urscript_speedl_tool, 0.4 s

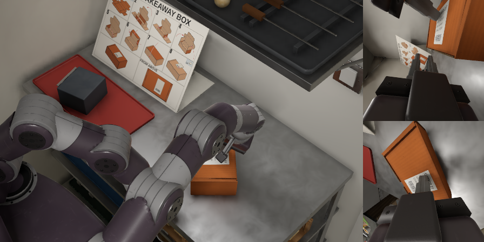R 116 1222 967, -23 93 29, 90 31 -30, 0. L -3 1204 929, 35 12 93, -5 99 -11, 20. Base. Camera 1311, 0 75 66, 100 0 0

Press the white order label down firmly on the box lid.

speedl(in_tool([-0.025, -0.050, 0.025, 0.00, 0.00, 0.00]), a=5) # right
rq_move(255) # right
speedl(in_tool([-0.105, -0.025, 0.029, -0.14, 0.09, 0.02]), a=5) # left
rq_move(154) # left
set_base([0.000, 0.000, 0.000])
